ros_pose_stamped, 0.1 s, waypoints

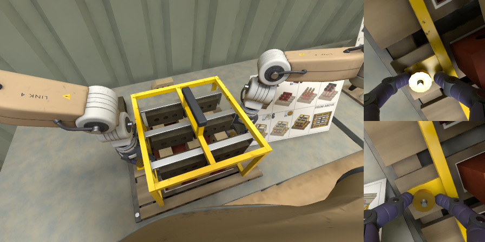R 339 -327 71, -1 7 -100, 42 90 6, 28, tips 0 -23 146, 0 21 146. L 338 47 72, 1 -7 -100, -41 -91 6, 30, tips 0 21 145, 0 -26 146. Base. Camera 88 -25 611, 57 -19 -80, -31 -95 0
right_pose: {position: {x: 0.3388, y: -0.3266, z: 0.0713}, orientation: {x: -0.216, y: -0.976, z: -0.035, w: 0.011}}
right_gripper: {position: 0.0279}
right_thumb: {thumb_x: 0.0000, thumb_y: -0.0230, thumb_z: 0.1458}
right_index: {index_x: 0.0000, index_y: 0.0214, index_z: 0.1463}
left_pose: {position: {x: 0.3378, y: 0.0466, z: 0.0723}, orientation: {x: 0.977, y: -0.212, z: 0.010, w: 0.033}}
left_gripper: {position: 0.0298}
left_thumb: {thumb_x: 0.0000, thumb_y: 0.0206, thumb_z: 0.1445}
left_index: {index_x: 0.0000, index_y: -0.0258, index_z: 0.1463}
base: {forward: 0.0000, left: 0.0000, turn_left: 0.000}

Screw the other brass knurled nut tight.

right_pose: {position: {x: 0.3388, y: -0.3266, z: 0.0713}, orientation: {x: 0.054, y: -0.998, z: -0.038, w: -0.001}}
right_gripper: {position: 0.0329}
right_thumb: {thumb_x: 0.0000, thumb_y: -0.0252, thumb_z: 0.1457}
right_index: {index_x: 0.0000, index_y: 0.0241, index_z: 0.1462}
left_pose: {position: {x: 0.3371, y: 0.0461, z: 0.0710}, orientation: {x: 0.998, y: 0.055, z: -0.003, w: 0.041}}
left_gripper: {position: 0.0278}
left_thumb: {thumb_x: 0.0000, thumb_y: 0.0221, thumb_z: 0.1445}
left_index: {index_x: 0.0000, index_y: -0.0228, index_z: 0.1452}
base: {forward: 0.0003, left: -0.0001, turn_left: -0.001}
